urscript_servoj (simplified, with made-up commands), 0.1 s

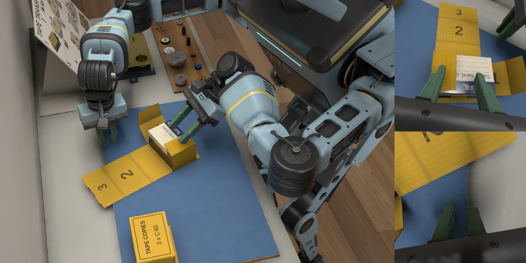R joints 118 22 -83 73 -93 93 -29, 612 -126 40, 0 3 -100, 98 -18 -1, 19. L joints 118 16 -88 127 -137 100 98, 469 -8 87, 71 -12 -70, -14 -99 4, 46. Torso joints 354. Base. Camera 969 806 1046, -40 -58 -71, -83 56 0
right: servoj([2.0667, 0.3870, -1.4555, 1.2730, -1.6184, 1.6308, -0.5085])
right: rq_move(210)
left: servoj([2.0526, 0.2804, -1.5305, 2.2119, -2.3976, 1.7402, 1.7148])
left: rq_move(147)
set_torso([0.354])
set_base([0.000, 0.000, 0.0000])

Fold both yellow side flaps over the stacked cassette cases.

right: servoj([2.0730, 0.5144, -1.4037, 1.4449, -1.5615, 1.6394, -0.5672])
right: rq_move(242)
left: servoj([2.0338, 0.3531, -1.4691, 2.2481, -2.3607, 1.7126, 1.7544])
set_torso([0.355])
set_base([0.000, 0.000, -0.0002])
